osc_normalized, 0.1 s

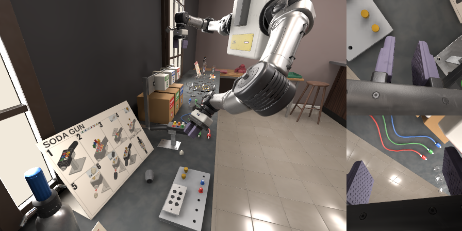R 326 -402 510, 4 3 -100, 47 -88 -1, 94. L 367 220 174, 62 24 -75, 37 -93 0, 26. Base. Camera 517 824 549, -11 -90 -42, -99 11 1

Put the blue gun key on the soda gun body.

[0.000, 0.000, 0.000, 0.000, 0.000, 0.000, -1.00, -0.020, 0.125, -0.054, 0.000, 0.000, 0.000, 0.45, 0.000, 0.000, 0.000]
